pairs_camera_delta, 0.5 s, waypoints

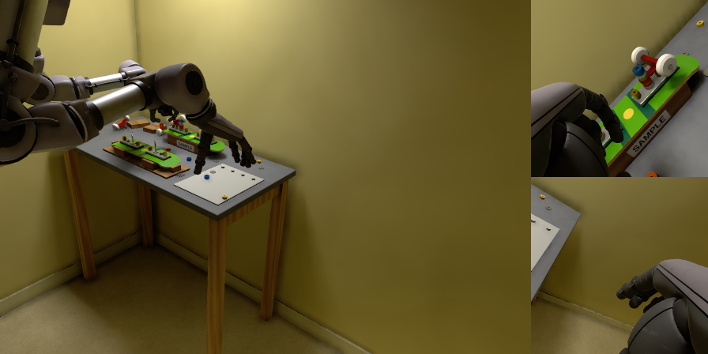R -106 -29 845, -8 90 43, 77 -22 61, 96, tips 15 -12 123, 26 105 124, 5 106 125, -16 106 122, -40 102 103. L -397 -214 1411, -8 89 45, -76 24 -61, 17, tips 16 -24 108, 23 -69 110, 5 -43 74, -11 -40 66, -27 -37 59. Base. Camera 1348, 8 -90 -43

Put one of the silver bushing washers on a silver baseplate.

R: position x=+1 y=+0 z=+0 | L: position x=+0 y=+0 z=+0 grip=+1 thumb thumb_x=+0 thumb_y=+1 thumb_z=+0 index index_x=+0 index_y=+0 index_z=+0 middle middle_x=+0 middle_y=+0 middle_z=+0 ring ring_x=+0 ring_y=+1 ring_z=+0 little little_x=+0 little_y=+0 little_z=+0 | base forward=+63 left=-109 turn_left=-0.2
